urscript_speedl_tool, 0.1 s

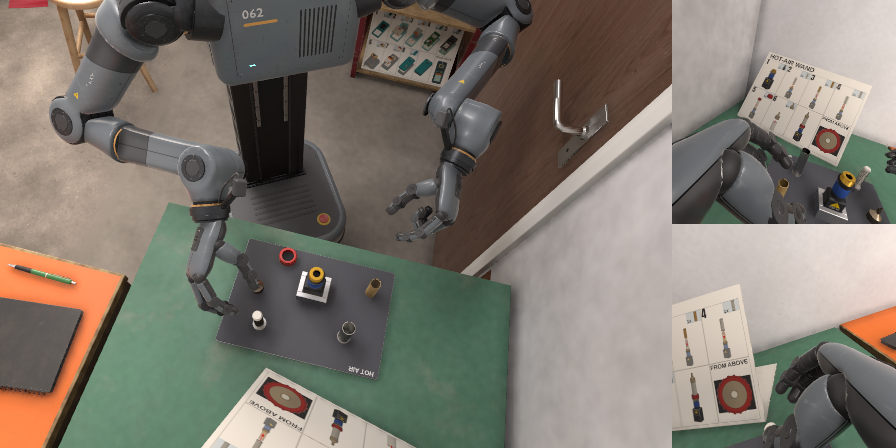R -92 728 202, 62 61 -50, -63 1 -78, 36, tips 17 20 124, 26 73 125, 6 73 124, -15 74 121. L 186 693 335, -75 61 -24, -29 2 96, 24, tips 17 -18 124, 26 -74 125, 6 -44 75, -13 -40 67. Camera 864, 9 90 43, 100 -10 0

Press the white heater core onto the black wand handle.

speedl(in_tool([0.040, -0.014, 0.020, -0.50, -0.01, 0.38]), a=5) # right
rq_move(159) # right
set_thumb([0.000, 0.000, 0.000]) # right
set_index([0.000, 0.000, 0.000]) # right
set_middle([0.000, 0.000, 0.000]) # right
set_ring([0.000, 0.000, 0.000]) # right
speedl(in_tool([0.000, 0.000, 0.000, 0.00, 0.00, 0.00]), a=5) # left
rq_move(191) # left
set_thumb([0.000, 0.000, 0.000]) # left
set_index([0.000, 0.000, 0.000]) # left
set_middle([0.000, 0.000, 0.000]) # left
set_ring([0.000, 0.000, 0.000]) # left
